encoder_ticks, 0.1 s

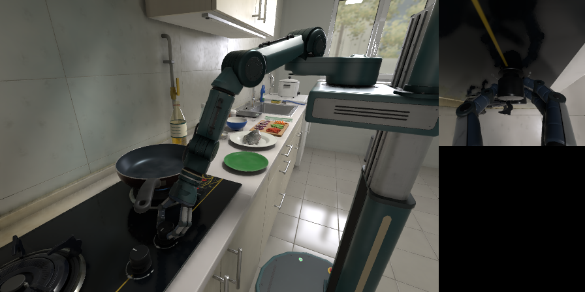R joints 0 -58 96 61 -40 -18 -69, 415 440 28, 14 60 -79, -98 18 -3, 35, tips 0 -27 123, 10 23 123, -10 21 123. Torso joints 873. Camera 122 739 417, 41 -83 -38, -89 -45 1
2044,1385,3143,2739,1589,1845,1262,35,0,-27,123,10,23,123,-10,21,123,873

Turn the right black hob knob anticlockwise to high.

2053,1373,3139,2743,1599,1849,1255,39,0,-29,123,10,26,123,-10,24,123,874
